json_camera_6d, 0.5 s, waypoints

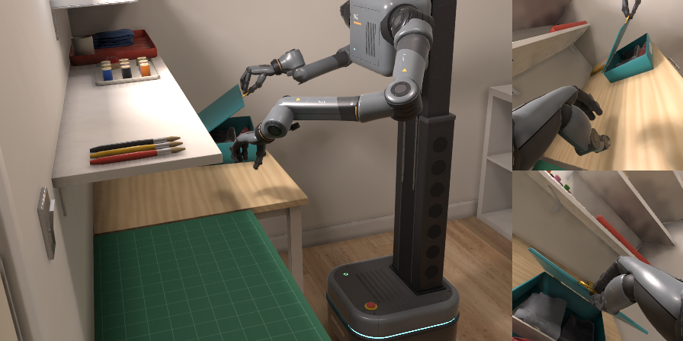R -38 -313 2257, -49 82 29, -86 -43 -26, 0, tips 17 40 123, 24 50 125, 6 49 124, -13 52 120. L -20 -31 1831, -12 83 54, 70 46 -55, 40, tips 17 -18 124, 26 -75 125, 6 -75 124, -15 -76 121. Base. Camera 1581, -6 -92 -38
{"right": {"position": [-0.038, -0.313, 2.257], "rotation": [0.088, 0.376, -0.923, -0.865, -0.431, -0.258], "gripper": 0.000, "thumb": [0.017, 0.040, 0.123], "index": [0.024, 0.050, 0.125], "middle": [0.006, 0.049, 0.124], "ring": [-0.013, 0.052, 0.120]}, "left": {"position": [-0.020, -0.031, 1.831], "rotation": [0.703, -0.312, 0.639, 0.700, 0.458, -0.548], "gripper": 0.040, "thumb": [0.017, -0.018, 0.124], "index": [0.026, -0.075, 0.125], "middle": [0.006, -0.075, 0.124], "ring": [-0.015, -0.076, 0.121]}, "base": [0.000, 0.000, 0.000]}

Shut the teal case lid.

{"right": {"position": [-0.004, -0.267, 2.279], "rotation": [0.094, 0.371, -0.924, -0.887, -0.390, -0.247], "gripper": 0.000, "thumb": [0.019, 0.053, 0.118], "index": [0.023, 0.039, 0.121], "middle": [0.006, 0.048, 0.123], "ring": [-0.013, 0.052, 0.121]}, "left": {"position": [-0.020, -0.031, 1.831], "rotation": [0.703, -0.311, 0.639, 0.700, 0.458, -0.547], "gripper": 0.040, "thumb": [0.017, -0.018, 0.124], "index": [0.026, -0.075, 0.125], "middle": [0.006, -0.075, 0.125], "ring": [-0.015, -0.076, 0.121]}, "base": [0.000, 0.000, 0.000]}
